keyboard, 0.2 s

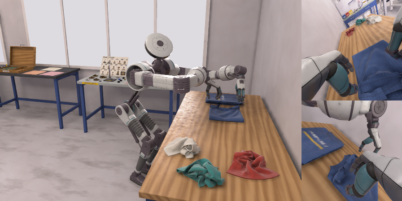R 543 654 2091, 0 100 1, 100 0 0, 47, tips 22 24 153, 30 91 154, 6 91 154. L 758 654 2049, 0 100 1, 4 -1 100, 46, tips 22 -25 153, 30 -91 155, 6 -92 155. Base. Camera 1587, 0 31 95, 100 0 0

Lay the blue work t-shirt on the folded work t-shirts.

R> a4 s16 e7 x1 L> a4 s17 e1
